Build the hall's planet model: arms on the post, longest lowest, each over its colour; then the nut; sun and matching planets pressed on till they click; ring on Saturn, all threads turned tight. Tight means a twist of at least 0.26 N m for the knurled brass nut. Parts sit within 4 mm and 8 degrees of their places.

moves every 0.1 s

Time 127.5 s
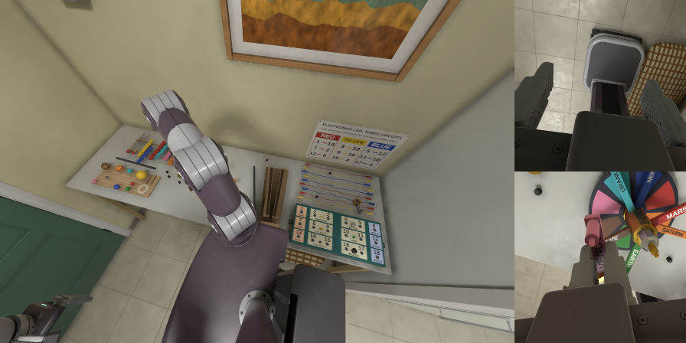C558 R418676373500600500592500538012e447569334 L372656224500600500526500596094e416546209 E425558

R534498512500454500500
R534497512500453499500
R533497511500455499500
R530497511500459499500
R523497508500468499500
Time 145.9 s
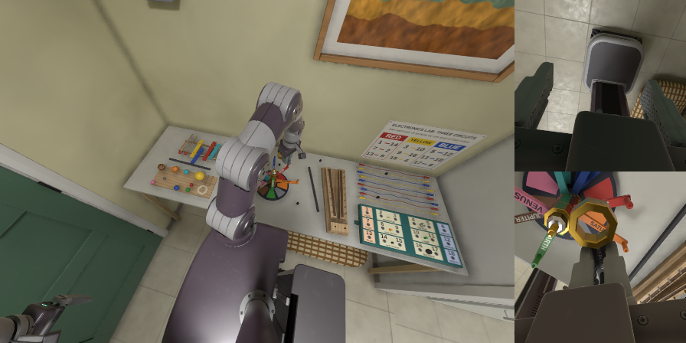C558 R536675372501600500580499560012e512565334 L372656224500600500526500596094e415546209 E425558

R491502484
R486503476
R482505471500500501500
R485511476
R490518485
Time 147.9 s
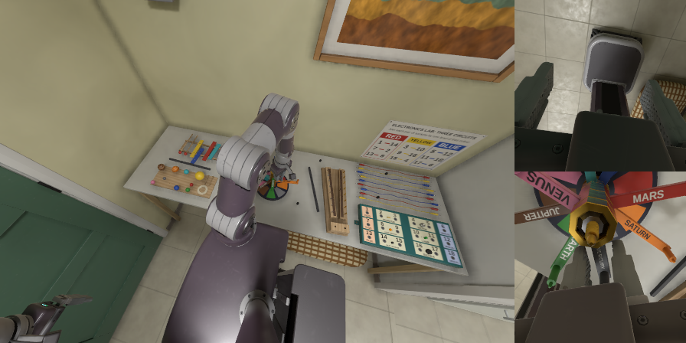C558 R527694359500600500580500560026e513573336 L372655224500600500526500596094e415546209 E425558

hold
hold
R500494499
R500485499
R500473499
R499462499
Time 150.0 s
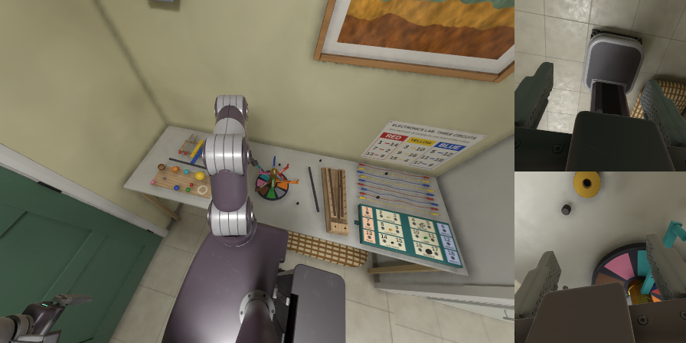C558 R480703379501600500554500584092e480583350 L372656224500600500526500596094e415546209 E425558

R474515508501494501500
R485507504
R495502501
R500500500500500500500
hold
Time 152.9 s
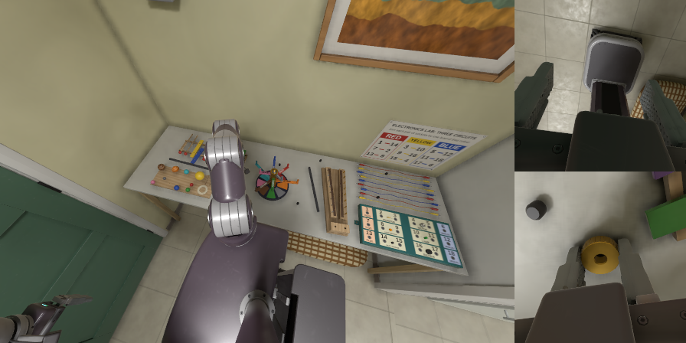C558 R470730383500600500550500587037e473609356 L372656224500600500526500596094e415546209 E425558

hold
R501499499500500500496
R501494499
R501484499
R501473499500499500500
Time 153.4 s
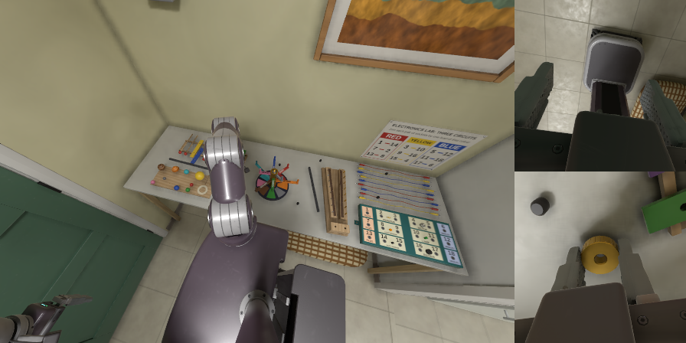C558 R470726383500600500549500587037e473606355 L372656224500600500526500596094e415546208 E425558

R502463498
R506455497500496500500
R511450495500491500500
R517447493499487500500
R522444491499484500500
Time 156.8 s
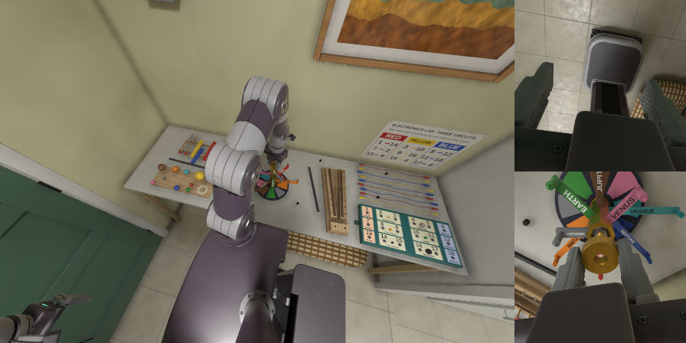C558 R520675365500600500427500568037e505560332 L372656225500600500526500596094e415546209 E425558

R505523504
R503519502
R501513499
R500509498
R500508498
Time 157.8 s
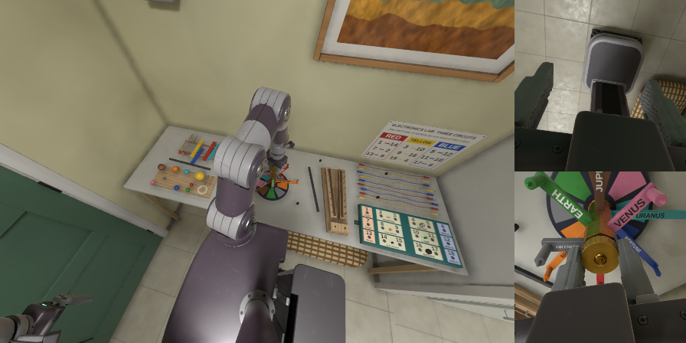C558 R522688367500600499427501568037e508570338 L372656224500600500526500596094e415546209 E425558

hold
R499500499501522500500
R499500500501545500500
R499500500501554500500
R499500500501554500500
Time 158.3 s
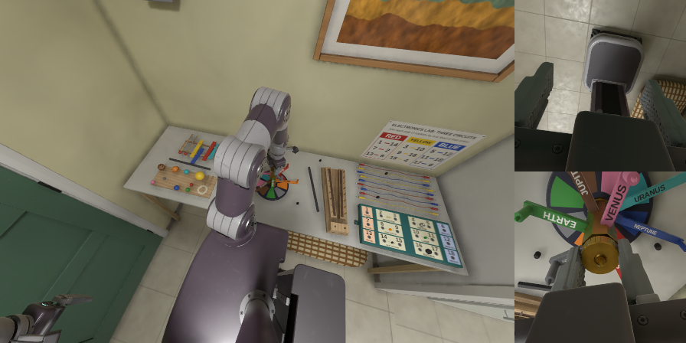C558 R522688367500600499470501596037e507570338 L372655225500600500526500596094e414546209 E425558

R499500500501555500500
R499500500501555500500
R499500500501555500500
R499500500501555500500
R499500501501555500500
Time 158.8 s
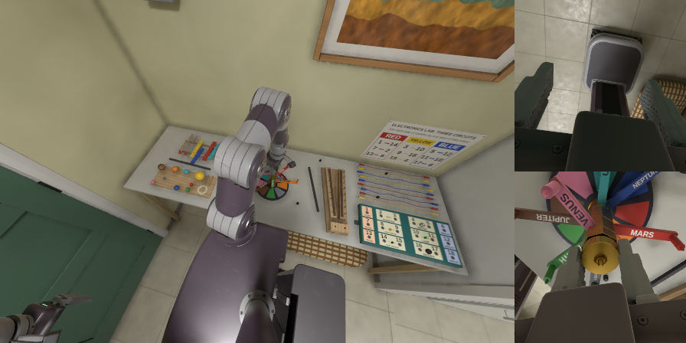C558 R522688367500600500565500576037e508570338 L372655225500600500526500596094e414546209 E425558

R499500501501555500500
R499500501501554500500
R499500501500554500500
R499500501500555500500
R499500501501555500500
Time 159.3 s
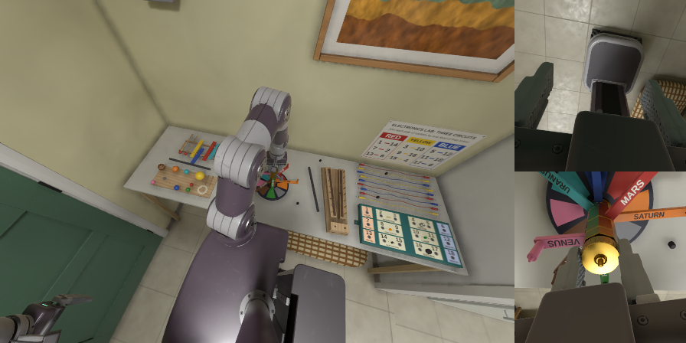C558 R522688367500600500600500495037e508570338 L372655225500600500526500596094e415546209 E425558

R500500501500555500500
R500500501500555500500
R500500501500555500500
R500500501500555500500
R500500501500555500500
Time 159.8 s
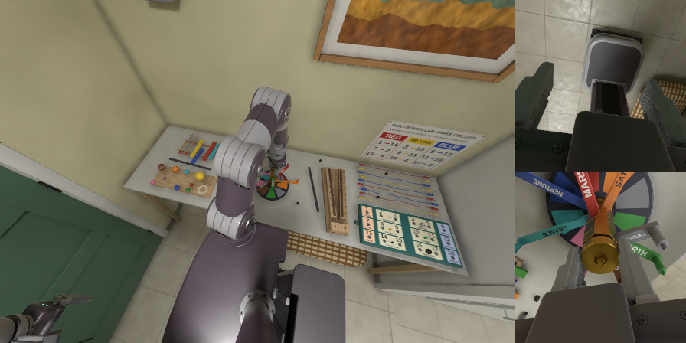C558 R522689367500600500539500408037e508570338 L372656225500600500526500596094e415546209 E425558

R500500501500554500500
R500500501500554500500
R500500501500555500500
R500500500500555500500
R500500500500555500500
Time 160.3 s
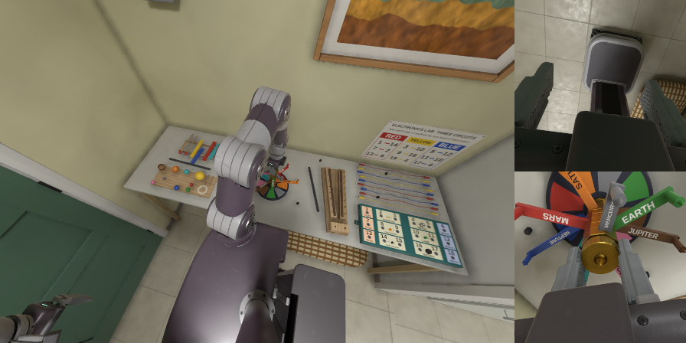C558 R522689367500600500452500412037e508570339 L372656225500600500526500596094e415546209 E425558

R500500500500555500500
R500500500500555500500
R500500500501555500500
R500500500501551500500
R500500500500532501500
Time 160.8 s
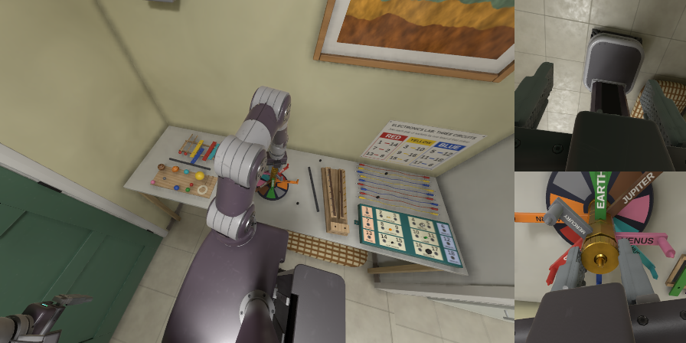C558 R522689367500600500400500503037e508570338 L372655225500600500526500596094e415546209 E425558

hold
R500499500501502500500
hold
hold
R500500500500500500510
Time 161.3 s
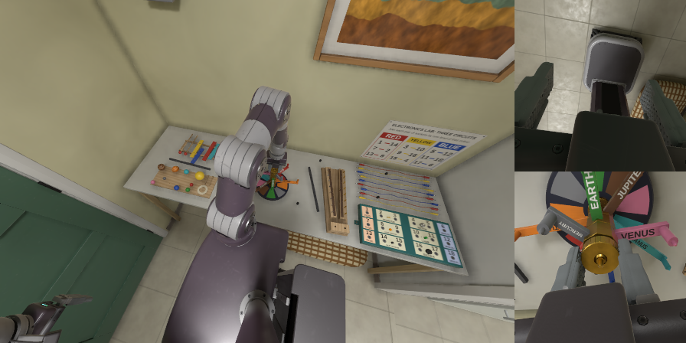C558 R522689367500600500401500513037e508570338 L372655224500600500526500596094e415546209 E425558

hold
hold
hold
R500499498501496500500
R500499498501478500500
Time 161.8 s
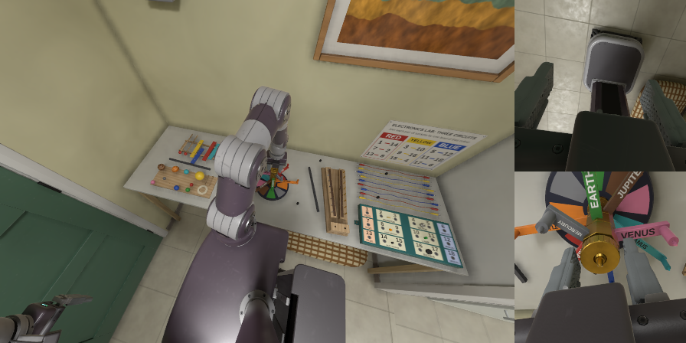C558 R522689367500600500401500511047e508570338 L372655224500600500526500596094e415546209 E425558

R500499499500458500500
R500499499500448500500
R500499499500446500500
R500499499500446500500
R500499499500446500500
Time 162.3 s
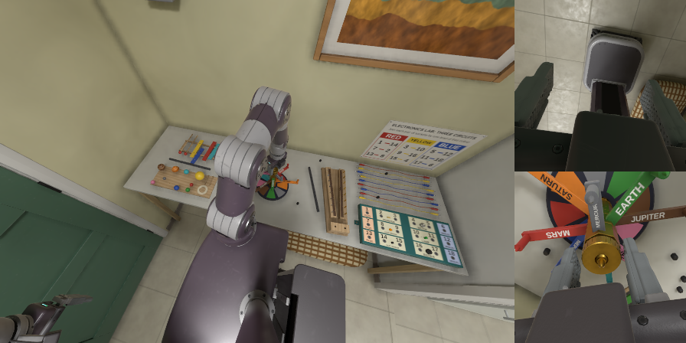C558 R522689367500600500430500429047e508570338 L372655224500600500526500596094e415546209 E425558

R500499499500446500500
R500499499500446500500
R500499499500446500500
R500499499500446500500
R500499499500446500500
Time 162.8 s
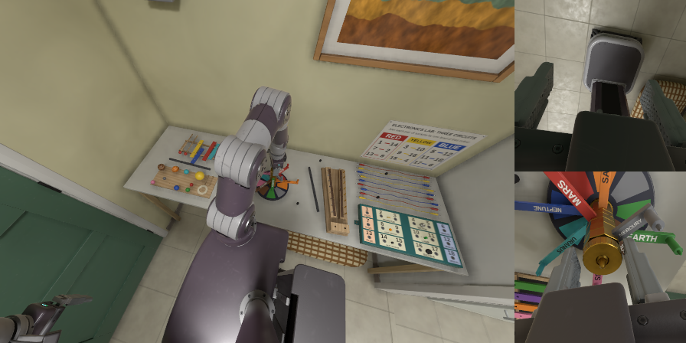C558 R522689367500600500523500403047e508570338 L372655224500600500526500596094e415546209 E425558

R500499499500446500500
R500499499500446500500
R500499499500446499500
R500499499501446499500
R500499499500446500500
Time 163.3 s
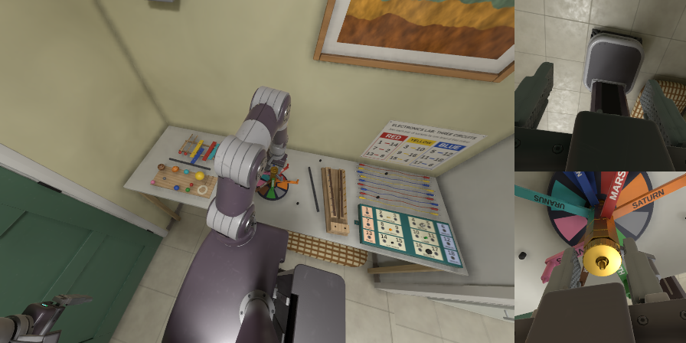C558 R522689367500600500595500468047e508570338 L372655224500600500526500596094e415546209 E425558

R500499499500446500500
R500499499500446500500
R500499498500446500500
R500499499500446499500
R500499499500446499500
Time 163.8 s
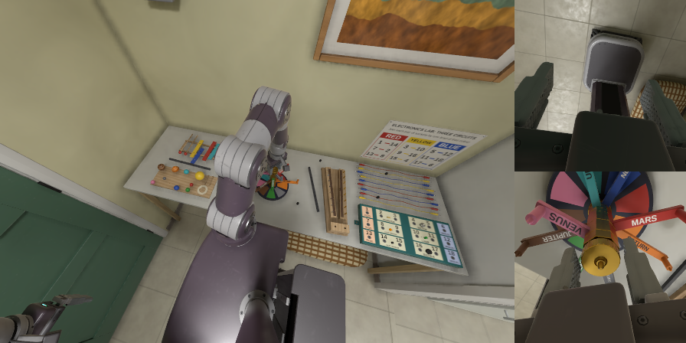C558 R522689367500600500577500563047e508570338 L372655224500600500526500596094e415546209 E425558

R500499499500446500500
R500499499500446500500
R501499499500446500500
R500499499500447500500
R500499499501447500500
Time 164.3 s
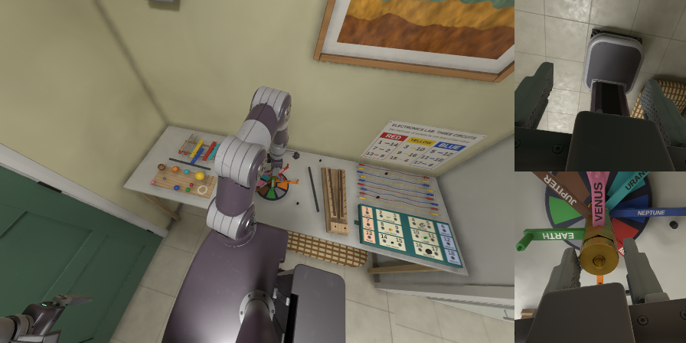C558 R522689367500600500488500599047e508570338 L372655224500600500526500596094e415546209 E425558

R500499499501446500500
R500499499500449499487
R500499499500468499500
R500499499500489500500
hold
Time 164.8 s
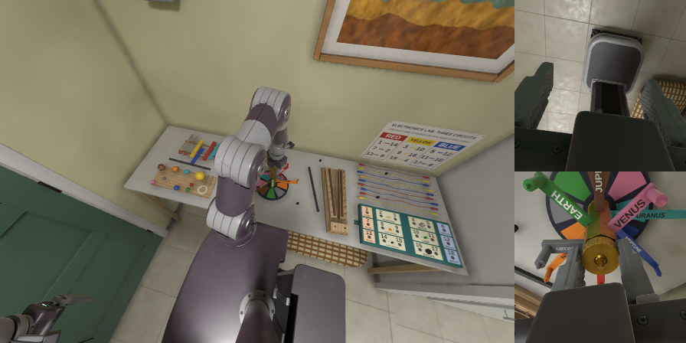C558 R522689367500600500427500569038e508570339 L372655225500600500526500597094e415546209 E425558

hold
R500499500501501500496
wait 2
R500500500500522500500
R500500500500545500500
R500500500501554500500
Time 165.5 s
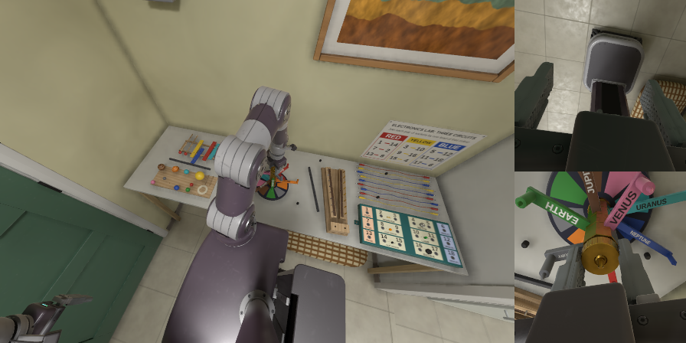C558 R522689367500600500453500588038e508570339 L372656225500600500526500596094e415546209 E425558

R500500500501555500500
R500500500501555501500
R500500500501555501500e499502497 Le500499500
R500500500501555500500
R500500500501555500500
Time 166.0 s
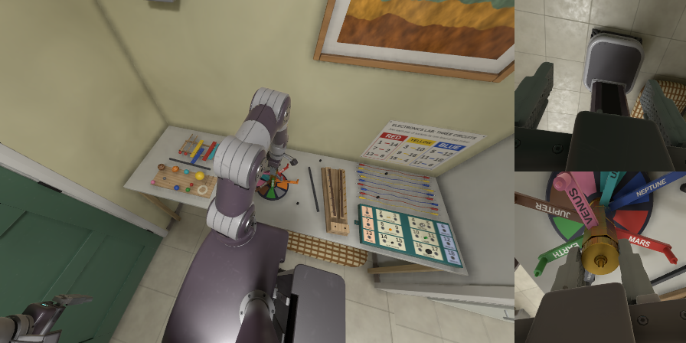C558 R522689367500600500550500587038e508570338 L372656225500600500526500596094e415546209 E425558

R500500500501554500500
R500500500501554500500
R500500500501554500500
R500500500501555500500
R500500500501555500500
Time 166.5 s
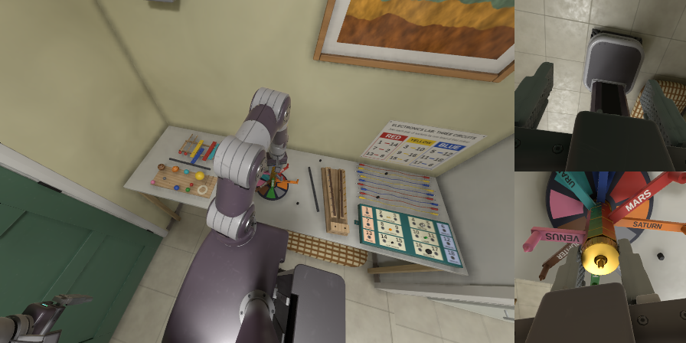C558 R522689367500600499599500514038e508570338 L372656225500600500526500596094e415546209 E425558

R500500500501554500500
R500500500501554500500
R500500500501555500500
R500500500501555500500
R500500500501554500500
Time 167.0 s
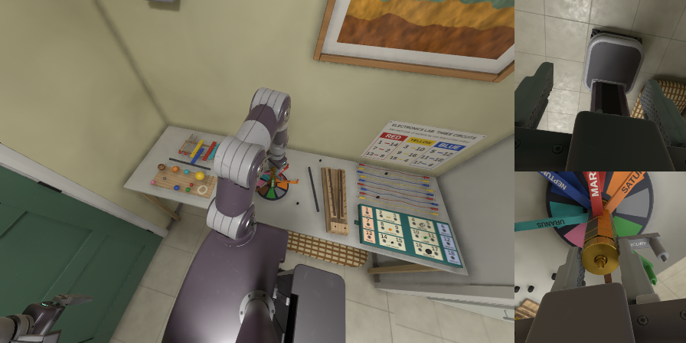C558 R522689367500600500556500417038e508570338 L372656225500600500526500596094e415546209 E425558

R500500500501554500500
R500500500501554500500
R500500500501554500500
R500500500500554500500
R500500500500554500500
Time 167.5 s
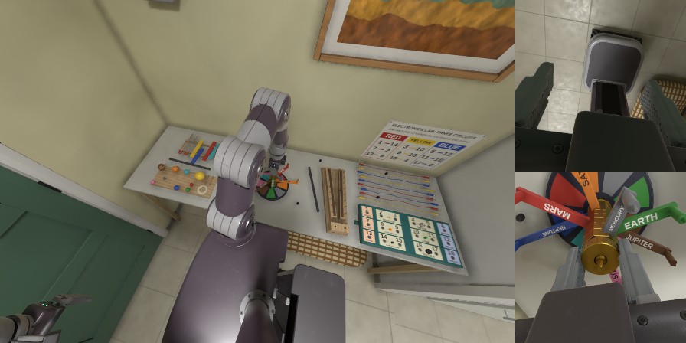C558 R522689367500600500460500408038e508570338 L372656225500600500526500596094e415546209 E425558

R500500500500554500500
R500500500500554500500
R500500500500554500500
R500500500500554500500
R500500500500550500500
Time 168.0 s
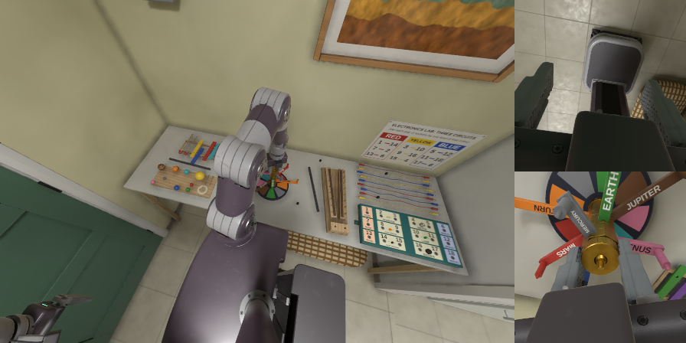C558 R522689367500600500401500485038e508570338 L372656225500600500526500596094e415546209 E425558

R500500500501532500500
hold
hold
hold
R500499500500500500510
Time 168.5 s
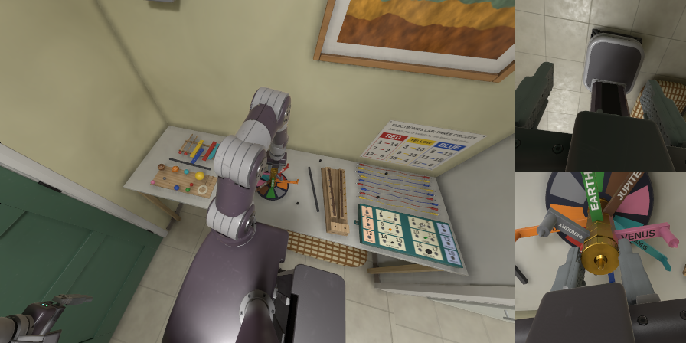C558 R522689367500600500401500513038e508570338 L372656225500600500526500596094e415546209 E425558

hold
hold
hold
R500499498501488500500
R500499498501466500500
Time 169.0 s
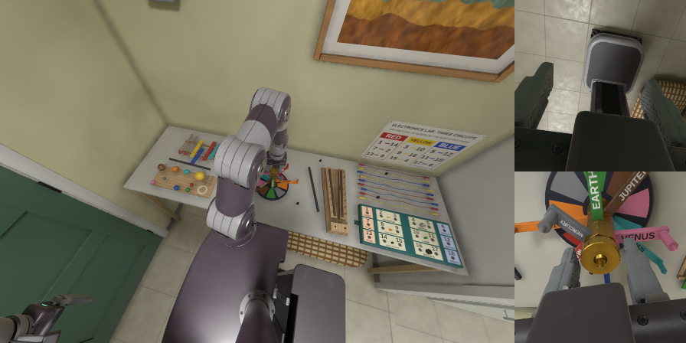C558 R522689367500600500400500500048e508570338 L372655224500600500526500596094e415546209 E425558

R500499499500451500500
R500499499500446500500
R500499500500446500500
R500499499500446500500
R500499499500446500500
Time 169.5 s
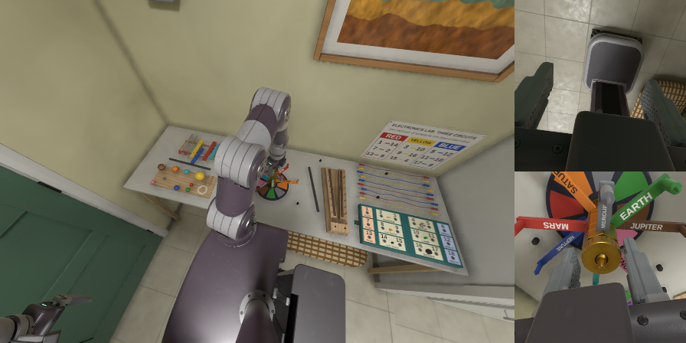C558 R522689367500600500446500416048e508570338 L372655224500600500526500596094e415546209 E425558

R500499499500446500500
R500499499500446500500
R500499499500446500500
R501499499500446500500
R501499499501446500500
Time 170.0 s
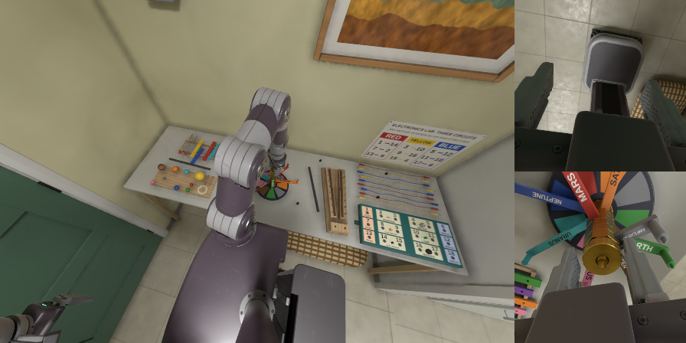C558 R522689367500600500543500410048e508570338 L372655224500600500526500596094e415546209 E425558

R500499499501446500500
R500499498500446499500
R500499499500446499500
R500499499500446500500
R500499499500446500500
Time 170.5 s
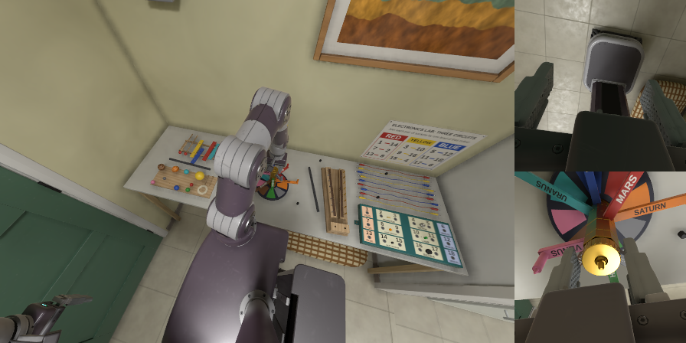C558 R522689367500600500598500478048e508570338 L372656224500600500526500596094e415546209 E425558

R500499499500446499500
R500499499500446499500
R500499499500446500500
R500499499500446500500
R500499499500447500500
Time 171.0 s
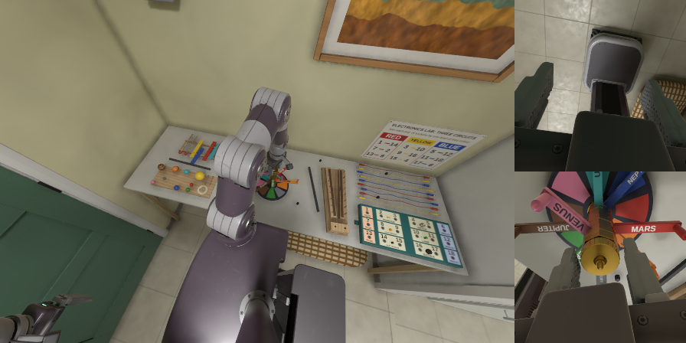C558 R522689367500600500563500578048e508570338 L372655224500600500526500596094e415546209 E425558

R500499499500446500500
R500499499500446500500
R500499499501446499500
R500499499501446499500
R500499499500446500500
